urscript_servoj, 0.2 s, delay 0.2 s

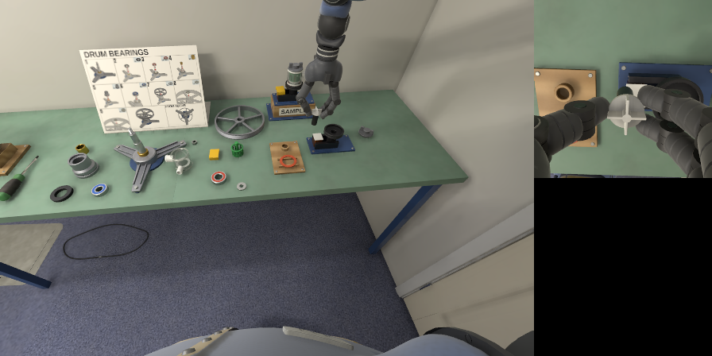R joints 119 29 -122 98 -69 22 -118, 811 -172 147, 0 1 -100, 7 -100 -1, 24, tips 0 -23 176, 15 23 178, -15 24 178. Torso joints 594. Base. Camera 134 -5 605, 64 0 -77, 0 -100 0
servoj([2.0725, 0.5112, -2.1323, 1.7066, -1.2062, 0.3829, -2.0669])
rq_move(214)
set_thumb([0.000, -0.023, 0.176])
set_index([0.015, 0.023, 0.178])
set_middle([-0.015, 0.024, 0.178])
set_torso([0.594])
set_base([0.000, 0.000, 0.0000])

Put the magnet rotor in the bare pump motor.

servoj([2.0791, 0.5428, -2.1415, 1.7454, -1.2131, 0.3733, -2.0847])
rq_move(239)
set_thumb([0.000, -0.018, 0.174])
set_index([0.015, 0.018, 0.176])
set_middle([-0.015, 0.018, 0.176])
set_base([0.000, 0.000, -0.0002])
